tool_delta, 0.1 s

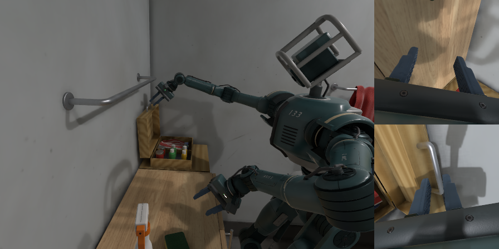R -191 261 1254, -73 68 3, -68 -73 2, 20. L 72 485 630, -66 69 29, -63 -72 28, 58. Base. Camera 585, 1 30 95, 100 -3 0

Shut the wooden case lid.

R500503506500500501500 L500500500 B500500500
